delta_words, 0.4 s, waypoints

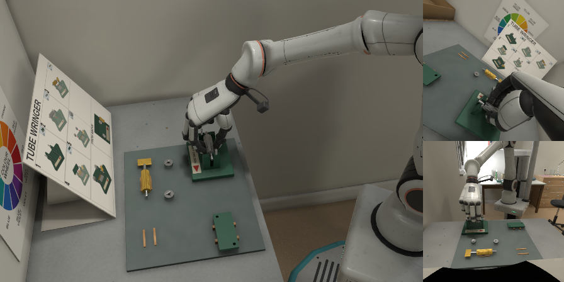R -22 847 808, 1 100 2, -99 2 -16, 18, tips 21 48 176, 33 87 177, 9 87 177, -14 61 80, -31 59 72. Base. Camera 934, -1 72 70, 100 2 0

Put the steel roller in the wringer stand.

R left 2 down 30 tipaway 1 tipright 5 close 15t501518494i499491497m499490495r500500500l501500500 B500500500
